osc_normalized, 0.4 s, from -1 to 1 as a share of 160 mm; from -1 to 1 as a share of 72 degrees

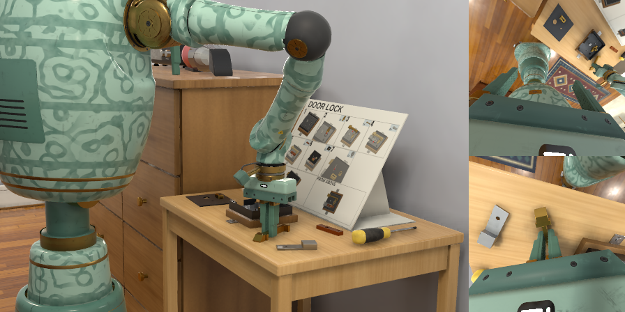R 196 -417 814, 0 0 -100, 10 100 0, 7. L 330 -19 1143, -12 -16 -98, -16 -97 18, 110. Base. Camera -1076 -1072 1237, 85 50 -18, 51 -86 1

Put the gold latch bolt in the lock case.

[0.018, 0.011, 0.273, 0.007, -0.003, -0.088, 1.00, 0.000, 0.000, 0.000, 0.000, 0.000, 0.000, -1.00, 0.000, 0.000, 0.000]
